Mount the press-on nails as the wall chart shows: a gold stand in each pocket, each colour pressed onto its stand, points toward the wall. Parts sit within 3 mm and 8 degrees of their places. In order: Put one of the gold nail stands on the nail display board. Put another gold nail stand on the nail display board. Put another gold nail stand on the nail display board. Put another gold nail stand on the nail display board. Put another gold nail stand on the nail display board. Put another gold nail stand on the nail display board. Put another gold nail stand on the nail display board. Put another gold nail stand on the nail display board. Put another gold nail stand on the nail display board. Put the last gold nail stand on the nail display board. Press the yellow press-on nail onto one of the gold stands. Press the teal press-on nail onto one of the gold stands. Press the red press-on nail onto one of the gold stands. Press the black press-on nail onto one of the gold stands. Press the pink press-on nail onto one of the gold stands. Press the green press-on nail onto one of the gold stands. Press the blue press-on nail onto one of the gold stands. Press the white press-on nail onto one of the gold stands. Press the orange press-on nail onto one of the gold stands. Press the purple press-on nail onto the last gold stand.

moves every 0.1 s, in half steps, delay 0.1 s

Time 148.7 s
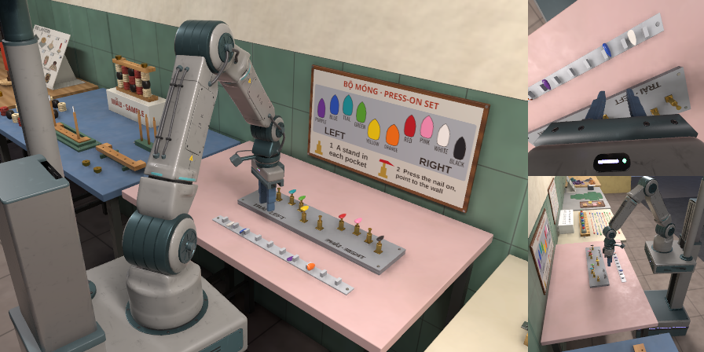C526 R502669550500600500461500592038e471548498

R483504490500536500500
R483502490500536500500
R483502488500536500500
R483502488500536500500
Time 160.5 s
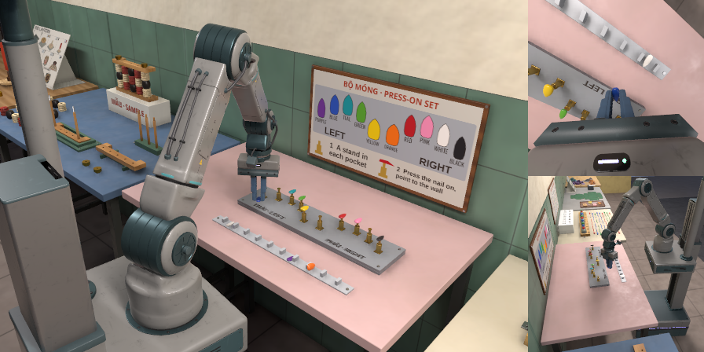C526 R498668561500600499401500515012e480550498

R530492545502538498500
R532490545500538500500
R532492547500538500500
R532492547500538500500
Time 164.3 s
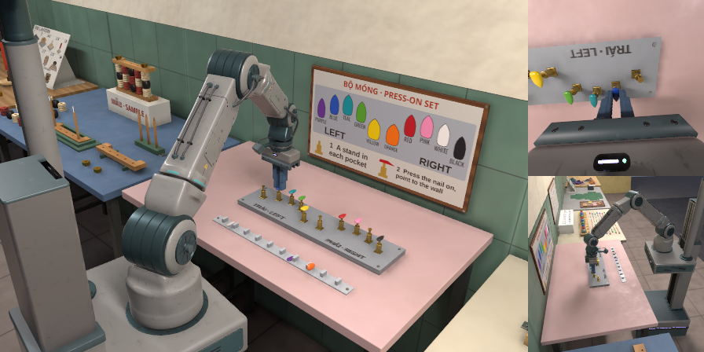C526 R513671582500600500427500569012e483566514

hold
hold
R500496498
R496480496500496500500
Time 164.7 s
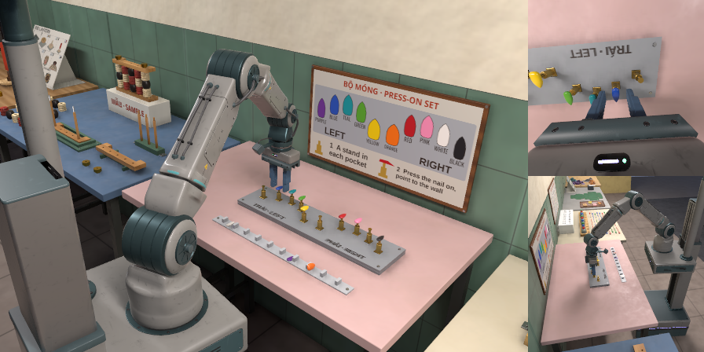C526 R513671582500600500427500569037e484566514

R493464493500490500500
R483464484500480500500
R476474478500470500500
R472488475500464500500
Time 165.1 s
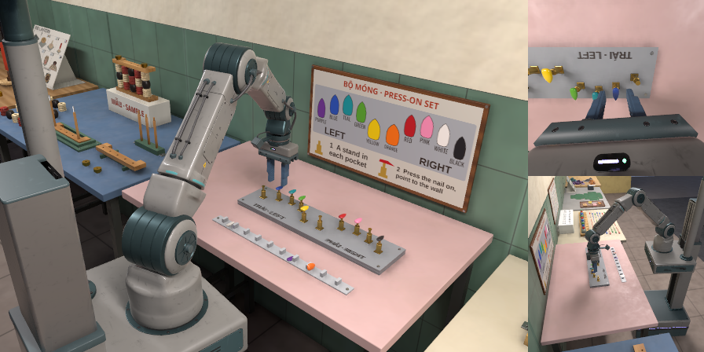C526 R510665580500600500420500560037e482562511

R472500473500462500500
R470506473500462500500
R470506473500464500500
R470504473500464500500
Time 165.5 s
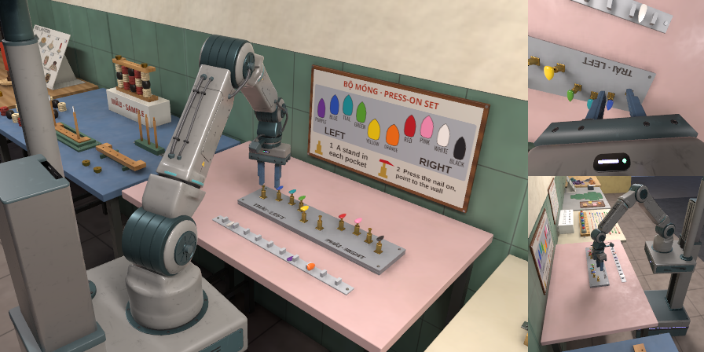C526 R504665574500600500407500536037e481557506

R472506473500462500500
R470506473500462500500
R470508473498462500500
R470506475500462500500
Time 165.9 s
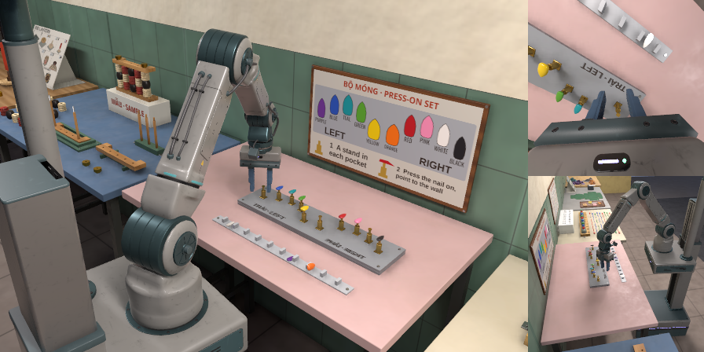C526 R498666569500600500401500512037e480554502

R470506473500464502500
R470506471500464502500
R472506473500462500500
R470506473500462500500
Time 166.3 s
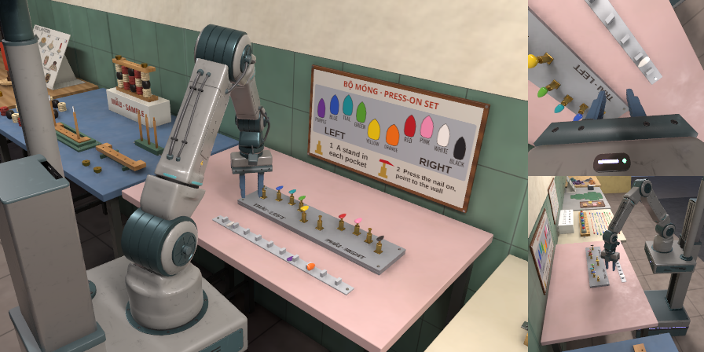C526 R491668563500600500402500481037e480551499

R470508473500464500500
R472508473500464500500
R470506475500462500500
R470508473498462500500
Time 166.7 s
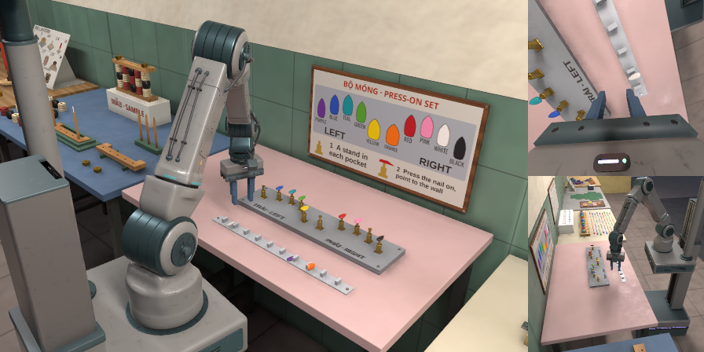C526 R485669557500600501411500454037e479549496

R470510473500464500500
R472514475500466500500
R476518478500470500500
R483522484500480500500
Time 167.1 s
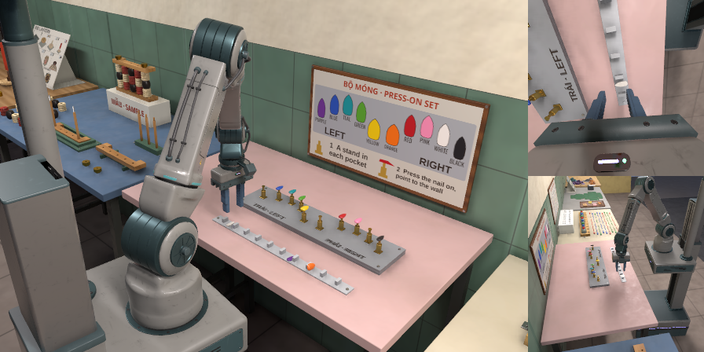C526 R479672552500600500424500435037e478547494

R491522491500488500500
R496518496
R500512500
hold
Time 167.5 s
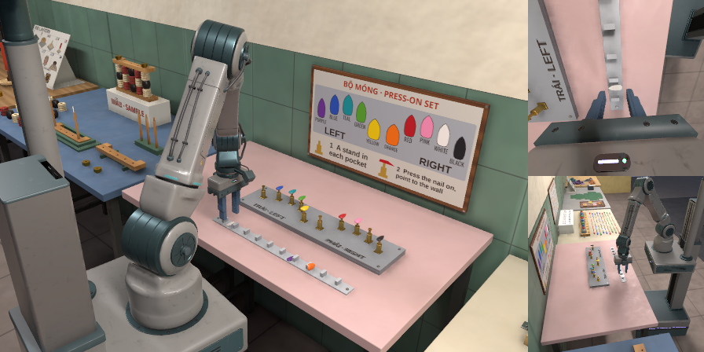C526 R477676550500600500432500427037e479549496

R500502500
hold
hold
R506514501
R510526501500498500500
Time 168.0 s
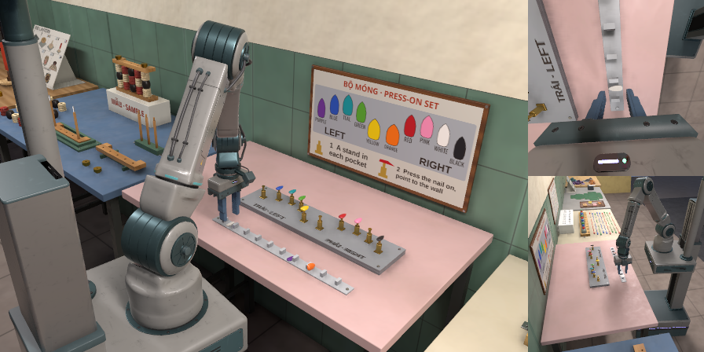C526 R477677550500600500432500427037e479549496

R508528501
R504522500
R502516498
R500508500
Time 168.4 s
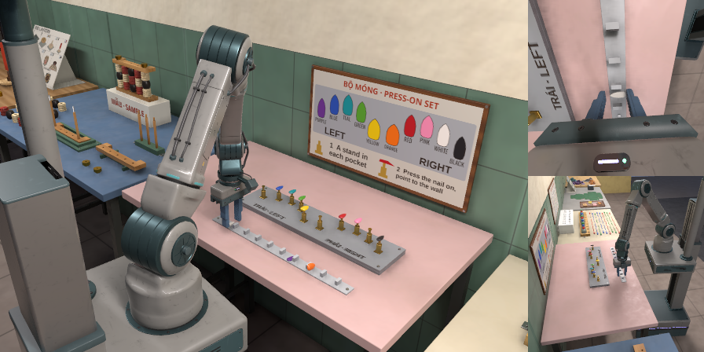C526 R478683550500600500433500426037e481552500

R500504500
hold
hold
hold
R500498498500500500497
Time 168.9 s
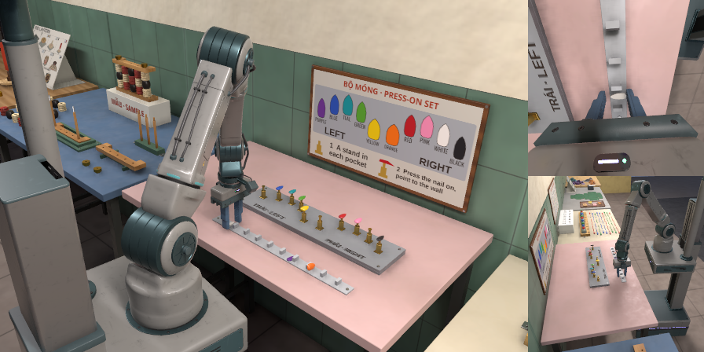C526 R478683550500600500433500426037e481553501

hold
R500500500500500500497
hold
R500500500500500500497
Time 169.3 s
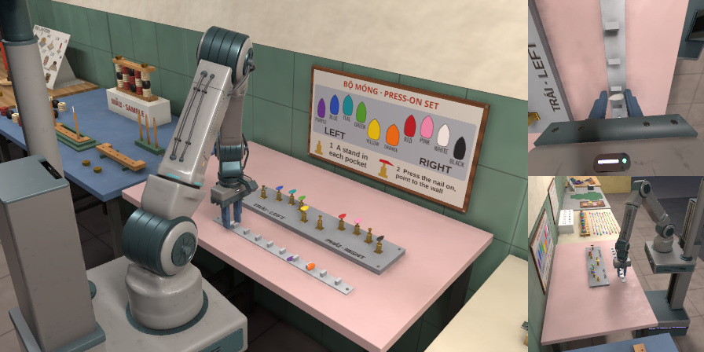C526 R478683550500600500433500426031e481552500

hold
R500500500500500500497
hold
hold
R500500500500500500496
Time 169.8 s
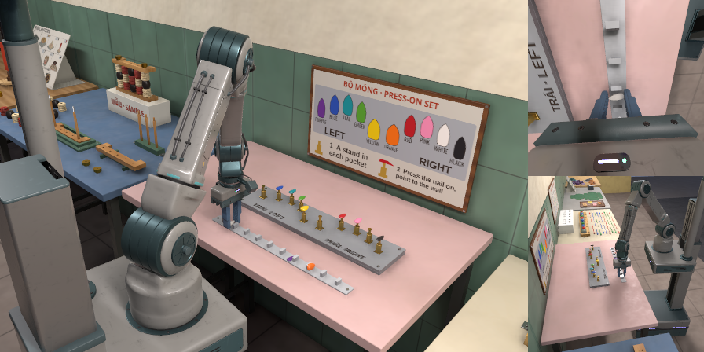C526 R478683550500600500433500426028e481553501

R500500500500500500508
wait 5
R500498498
R500494498495500493500
R500490500487500487500
R498488502480500480500
R498488502476500474500
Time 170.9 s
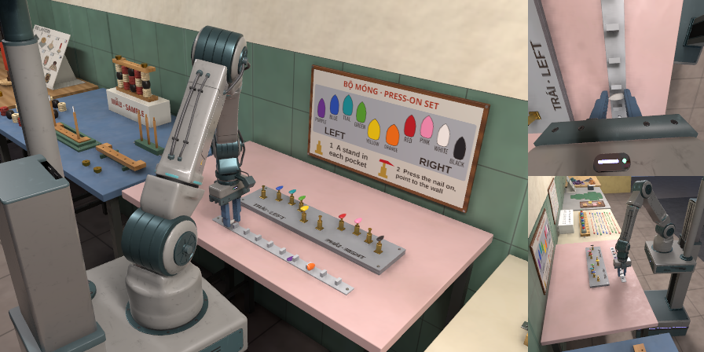C526 R478682550506600494433500426028e478552502

R496490502474500472500
R496494504475500470500
R496498504475500470500
R494500503474500472500
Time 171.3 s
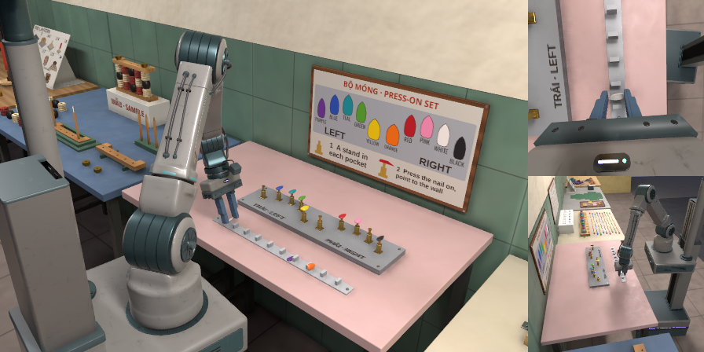C526 R478680551527593476432500426028e468556510

R494500501474500472500
R498498502474500472500
R498498500474500472500
R500500500476500474500
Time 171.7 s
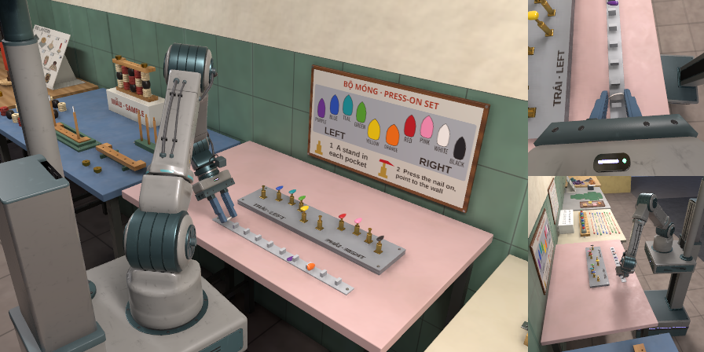C526 R477680551545580459432500426028e459564520

R500506500486500483500
R500512500
R500512498
R500510498
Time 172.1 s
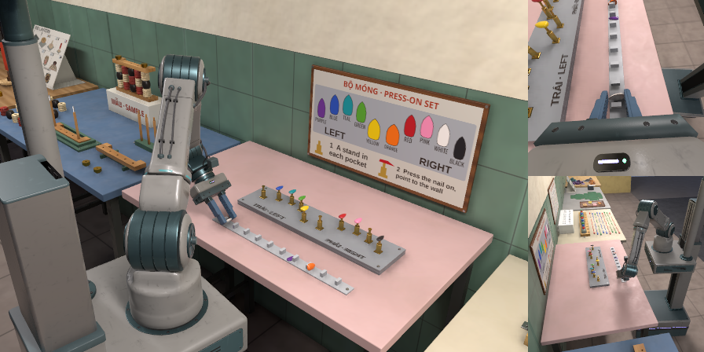C526 R477681551552570452432500427028e454571526

hold
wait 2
R498500502
R496494504
R495490506
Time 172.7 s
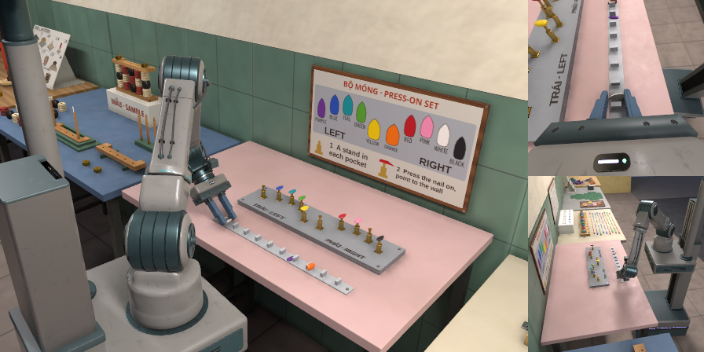C526 R476682552552570452432500426028e454572526

R495490506
R495494506
R493494505
R493496505
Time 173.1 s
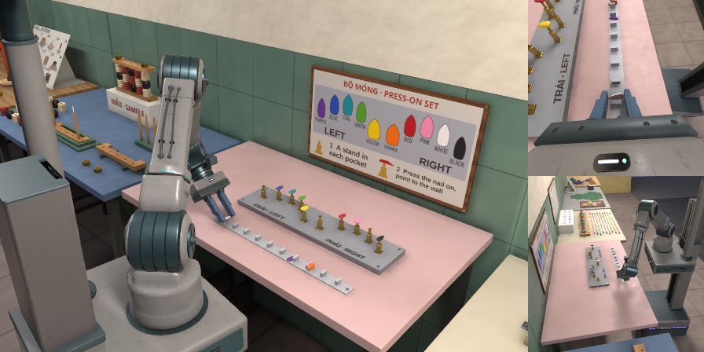C526 R476680553552570452432500427028e454571526

R493498505
R493502505500498500508
R491504507
R493504507
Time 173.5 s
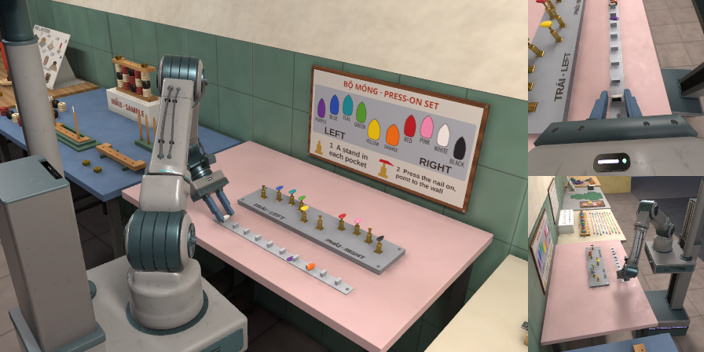C526 R475680553553570452433500426029e453571526

R495506506
R498506502
R500506500
hold
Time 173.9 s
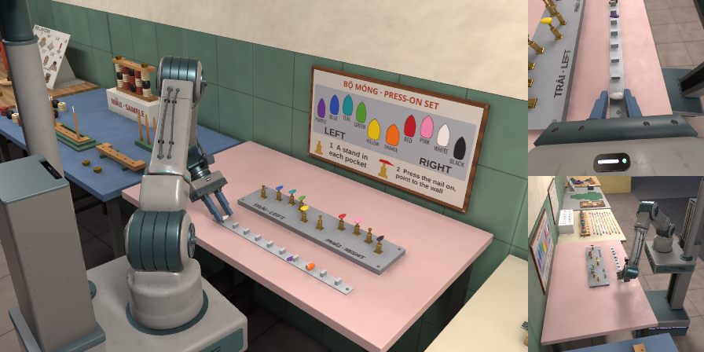C526 R474680554553570452433500426029e453572527

hold
R500504500500502502510
hold
hold
hold
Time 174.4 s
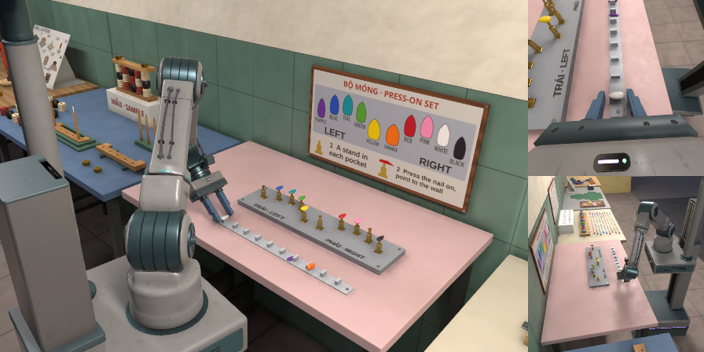C526 R474681555552570452432500426038e453573527

R500500498506500505500
R500500498511500511500
R500500498516500520500
R500500500522502524500
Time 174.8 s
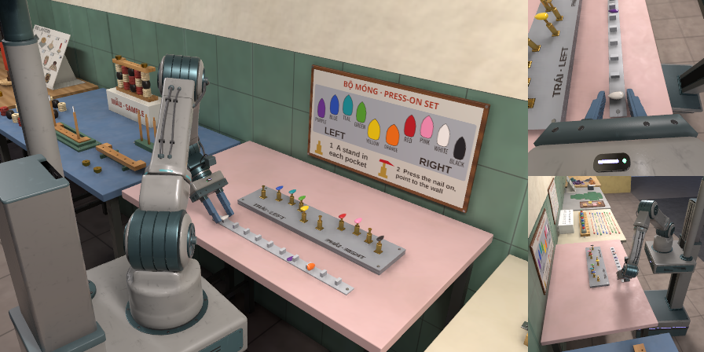C526 R474681554549574455432500426038e454570525

R500500500526502526500
R500498500528502529500
R500498500526502528500
R500500502526502528500
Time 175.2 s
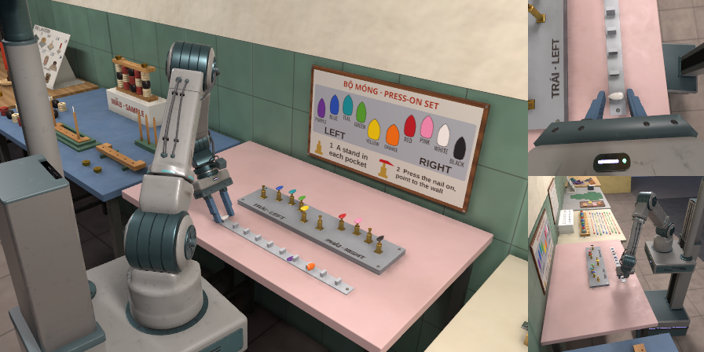C526 R474681554533589469431500427038e462561517

R498500502526502528500
R498500500526502528500
R498498500524502526500
R500498502522502522500
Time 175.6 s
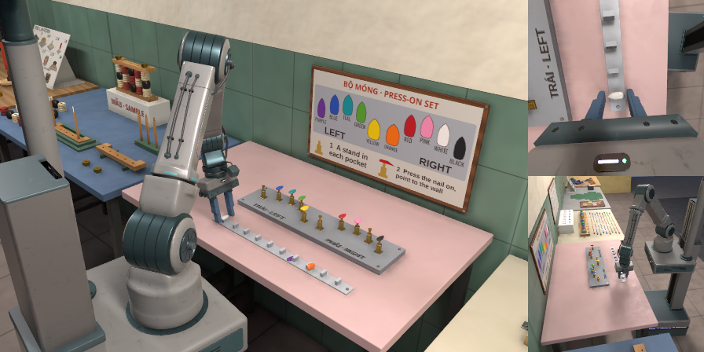C526 R473681554514598487430500428038e471555508

R500498500516500518500
R500498500511500511500
R500500500505500507500
hold
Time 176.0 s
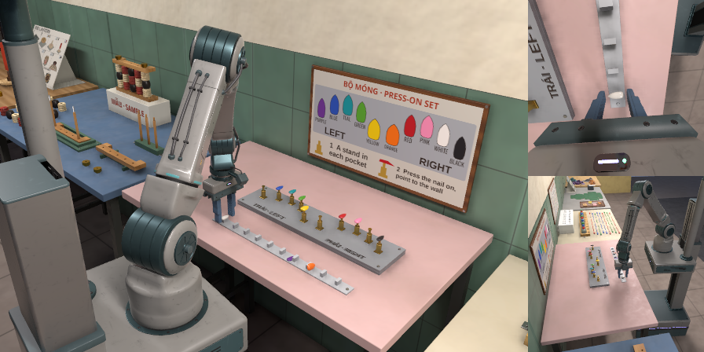C526 R473681555501600499430500429038e477552502

hold
hold
R498500500500500500461
hold
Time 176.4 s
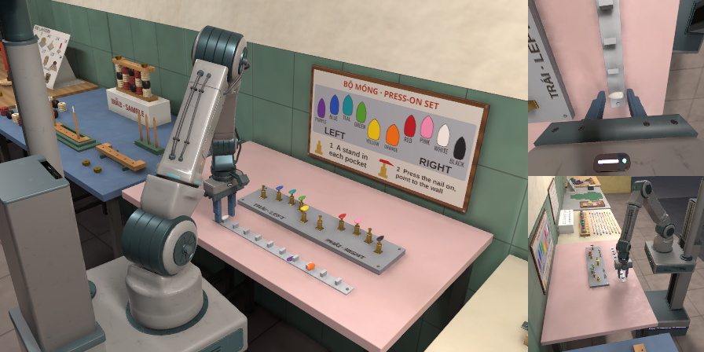C526 R473681555500600500430500429038e478552502

R500500500
hold
R504488498
R508468497
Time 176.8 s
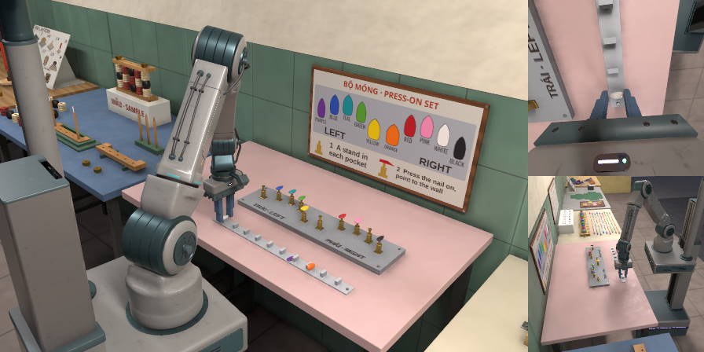C526 R473681555500600500430500429028e478552502

R527452492
R558446485
R582454477
R597470473
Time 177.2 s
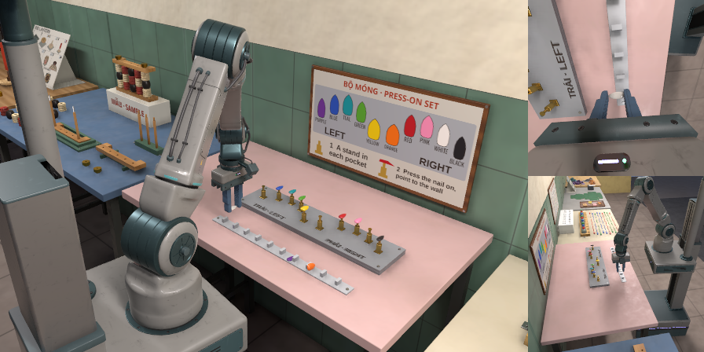C526 R482671552500600500430500429028e479548494

R601484473500502500500e527496468
R603492471
R601494471
R603494471
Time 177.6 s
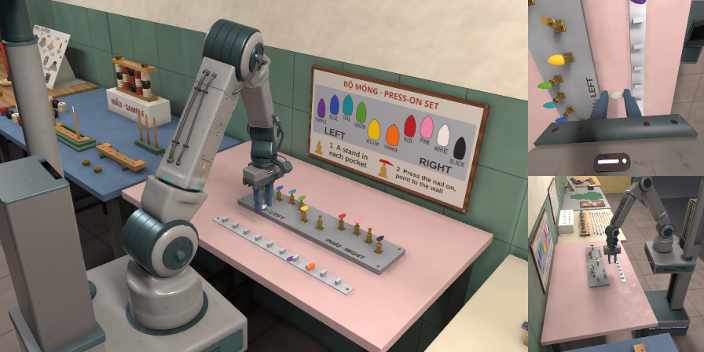C526 R503667546500600500429500429028e486547487

R603494471
R603496471
R603496471
R603496471
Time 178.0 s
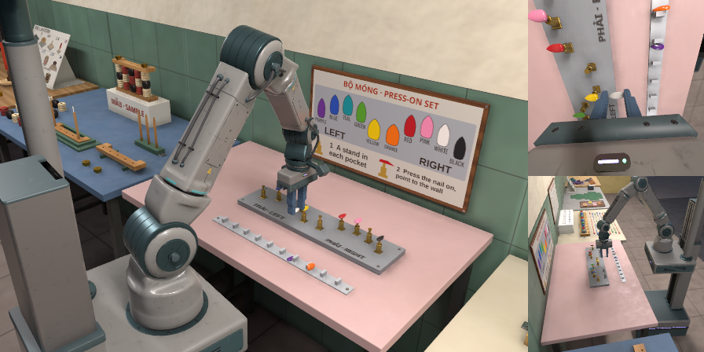C526 R525666540500600500429500429028e495549482

R601496471
R601494471
R603496471
R603498471500502500500
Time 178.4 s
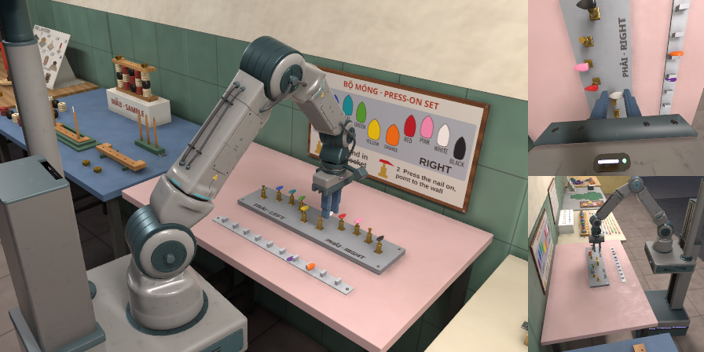C526 R547665534500600500430500429028e504553478

R597502473
R587506476
R568512480
R541518488
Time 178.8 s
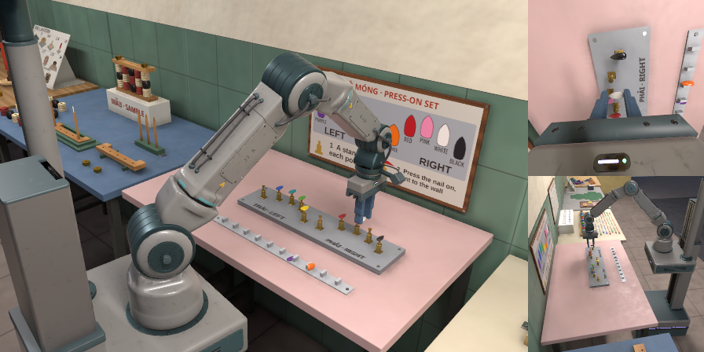C526 R567666528499600500429500430028e514560475

R519518494
R506514499
R502508500
hold
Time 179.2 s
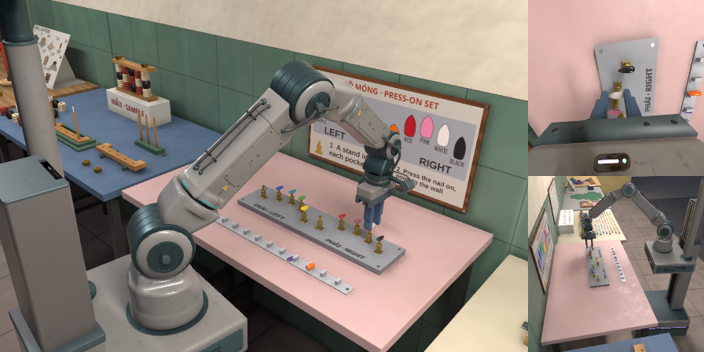C526 R571669527500600500429500430028e518564475

hold
R498500500
hold
R500502500
R500506500
R498512500
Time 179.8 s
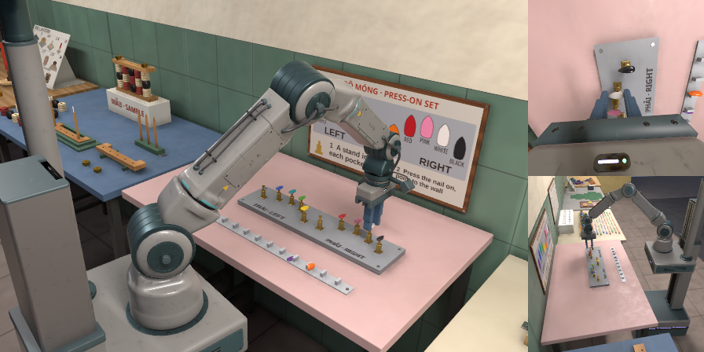C526 R571670527500600500429500430028e518564475

R498520500
R500518500
R500516498
R500516498
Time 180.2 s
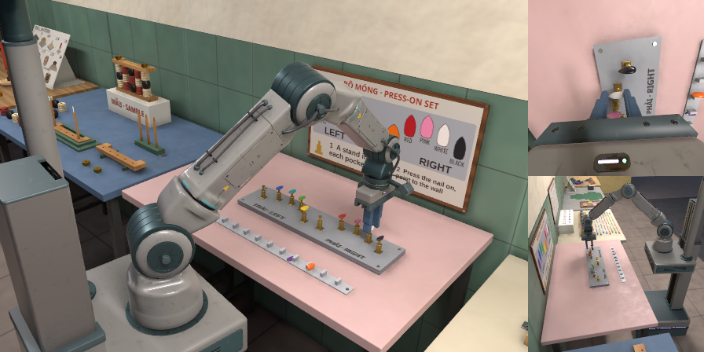C526 R571672527500600501429501430028e518565476

hold
R498516498498500500500
hold
hold
hold
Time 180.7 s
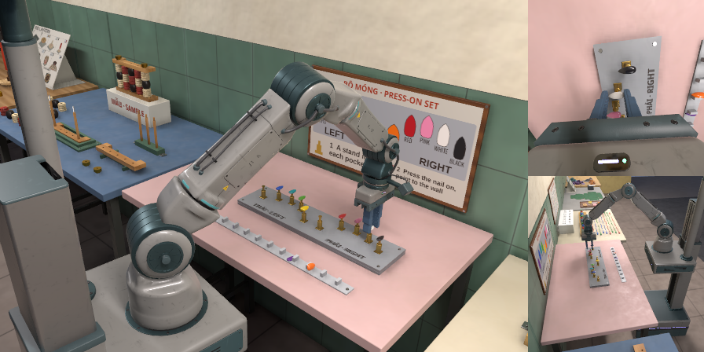C526 R571672527501600500429501430028e518565476

R500504498
R500494498
R500492498
hold
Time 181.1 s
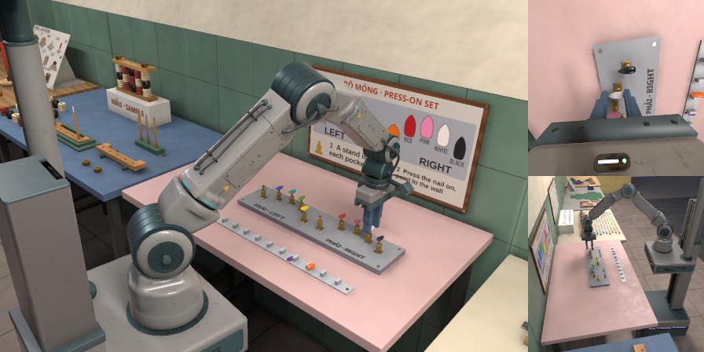C526 R571671527500600500429500430028e518564476

R500496500
hold
hold
hold
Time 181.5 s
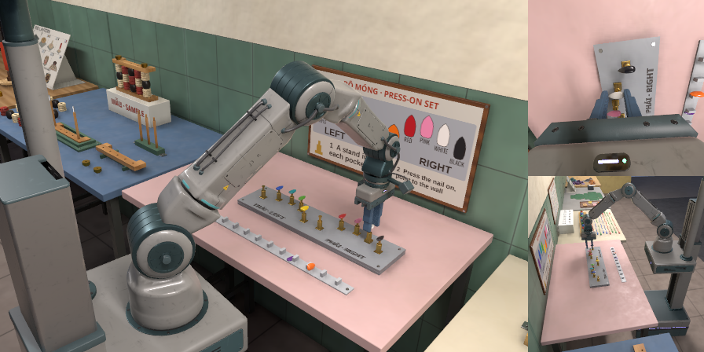C526 R571670527500600500429500430028e518564476

hold
R500506498
R500510498
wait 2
R500502500500500500510
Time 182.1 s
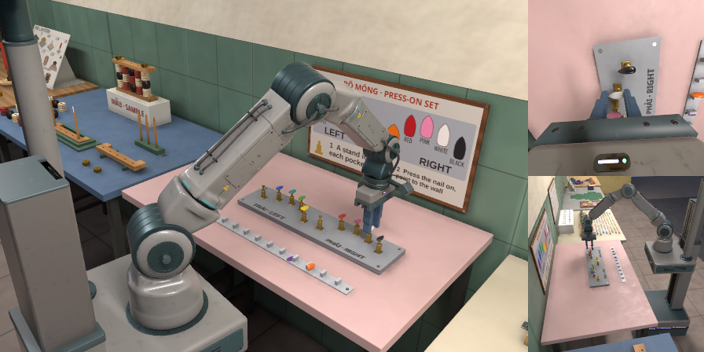C526 R571672527500600500429500430028e518564476

hold
R500498500
R500478500
R496462498
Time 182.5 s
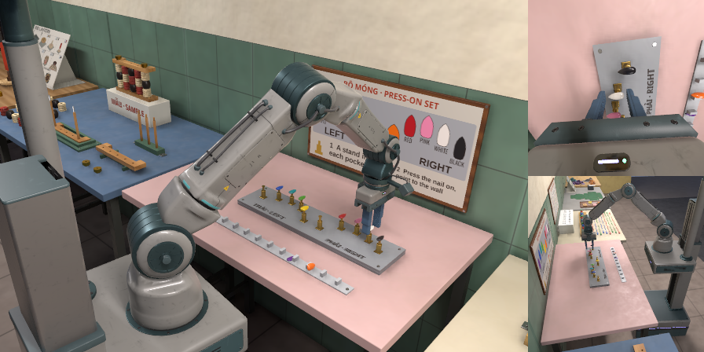C526 R571672527500600500429500430038e518565476

R477464486
R455478470
R434490456500498500500
R418500448
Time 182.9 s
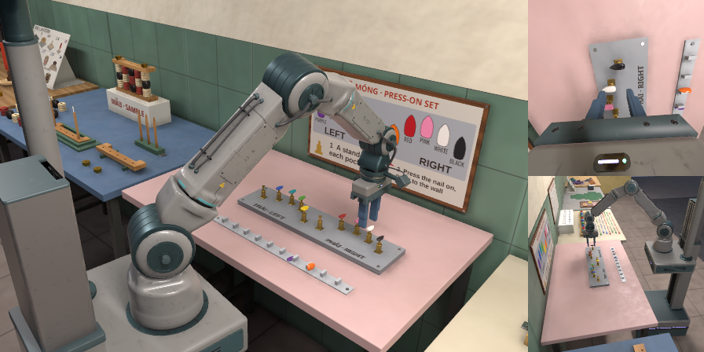C526 R566665524500600500429500430038e513558473

R413506444
R413510444500498502500
R415514444
R417520444
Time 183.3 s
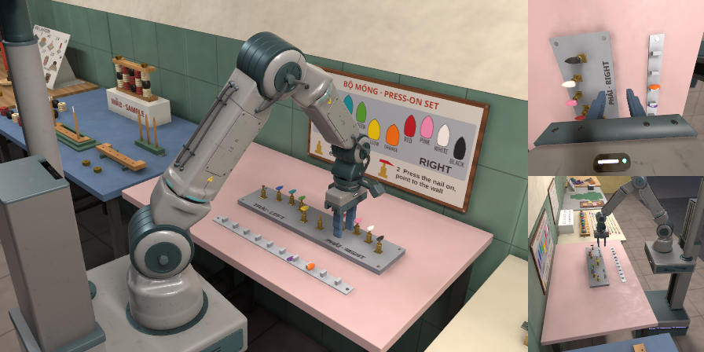C526 R548666512500600501430501429038e502548466

R426528451498498500500
R441534463
R464534477
R485528489
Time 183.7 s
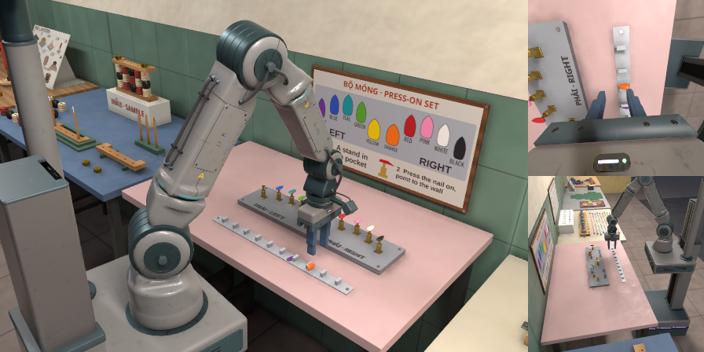C526 R533671503501600500431500428038e495544463

R496520498
R498512500
R500506500
hold
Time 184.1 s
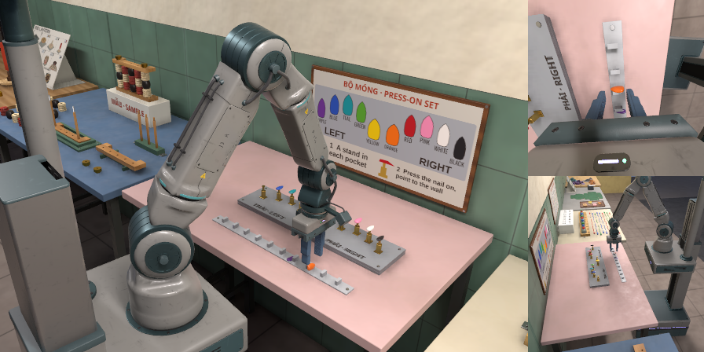C526 R530676501500600500431500428038e497545465

hold
hold
R498512498
R498526496
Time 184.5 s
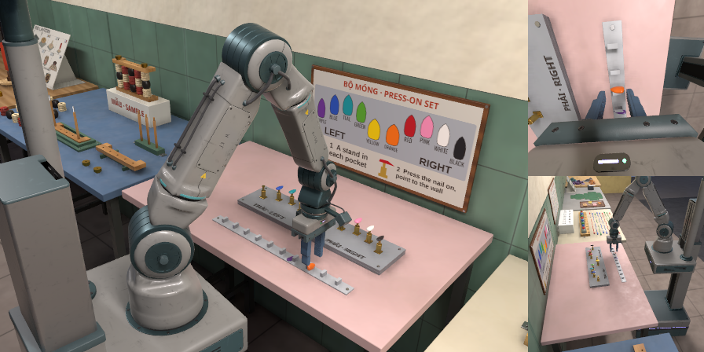C526 R530677501500600500431500428038e497545465

R500530498
R500524498
R500514500
R498508500
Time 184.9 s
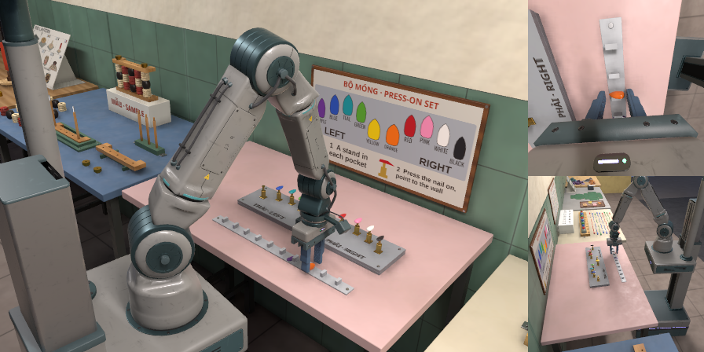C526 R530682500500600500431500428038e501548467

hold
hold
hold
R502500500500500500497
R502500500500500500496
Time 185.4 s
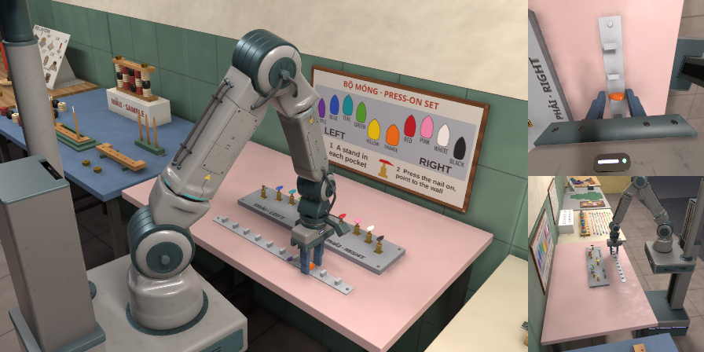C526 R530683500500600500431500428038e501548468

hold
R500500500500500500497
hold
R500500500500500500497
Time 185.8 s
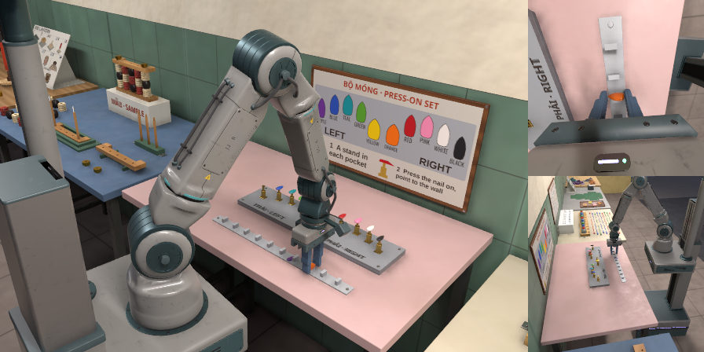C526 R530683500500600500431500428031e501548468

hold
R498498500500500500497
hold
R500500500
